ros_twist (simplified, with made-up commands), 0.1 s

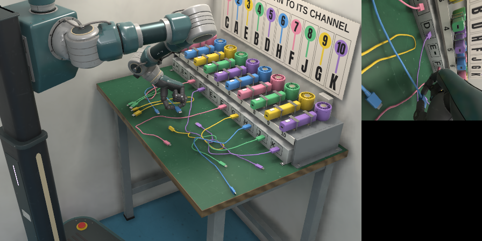R 411 -202 37, -25 -52 -82, 93 -36 -5, 4, tips 18 34 106, 18 61 108, 6 45 62, -10 43 56, -22 42 51. Base. Camera -626 -1095 892, 64 54 -55, 65 -76 0

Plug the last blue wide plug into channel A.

twist: {linear: {x: 0.000, y: 0.000, z: 0.000}, angular: {x: 0.00, y: 0.00, z: 0.00}}
gripper: {position: 0.000}
thumb: {thumb_x: 0.000, thumb_y: 0.000, thumb_z: 0.000}
index: {index_x: 0.000, index_y: 0.000, index_z: 0.000}
middle: {middle_x: 0.000, middle_y: 0.000, middle_z: 0.000}
ring: {ring_x: 0.000, ring_y: 0.000, ring_z: 0.000}
little: {little_x: 0.000, little_y: 0.000, little_z: 0.000}
cmd_vel: {linear: {x: 0.000, y: 0.000}, angular: {z: 0.00}}
